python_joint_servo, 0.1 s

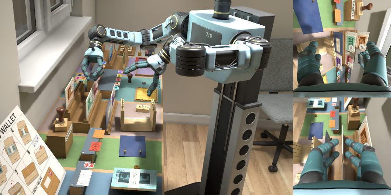R joints 8 58 0 105 95 -73 42, 493 -284 217, 36 64 -68, 87 -49 0, 14, tips 19 -15 131, 19 15 131, -19 15 131, -19 -15 131. L joints 92 6 -97 127 45 -92 -85, 358 -89 249, 64 -24 -73, 63 -37 68, 112, tips 19 66 131, 19 -66 131, -19 -66 131, -19 66 131. Torso joints 711. Base. Camera 959 1081 795, -44 -79 -42, -89 46 6
right.servo_j([0.136, 1.013, -0.002, 1.837, 1.661, -1.267, 0.732])
right.gripper.move(0.014)
right.move_thumb(0.019, -0.015, 0.131)
right.move_index(0.019, 0.015, 0.131)
right.move_middle(-0.019, 0.015, 0.131)
right.move_ring(-0.019, -0.015, 0.131)
left.servo_j([1.611, 0.111, -1.697, 2.225, 0.785, -1.611, -1.478])
left.gripper.move(0.112)
left.move_thumb(0.019, 0.066, 0.131)
left.move_index(0.019, -0.066, 0.131)
left.move_middle(-0.019, -0.066, 0.131)
left.move_ring(-0.019, 0.066, 0.131)
torso.move(0.711)
base.move(0.000, 0.000, 0.000)

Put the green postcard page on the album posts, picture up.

right.servo_j([0.116, 1.001, -0.008, 1.829, 1.649, -1.249, 0.711])
right.move_index(0.019, 0.015, 0.132)
right.move_middle(-0.019, 0.015, 0.132)
right.move_ring(-0.019, -0.015, 0.132)
left.servo_j([1.615, 0.202, -1.702, 2.167, 0.680, -1.425, -1.557])
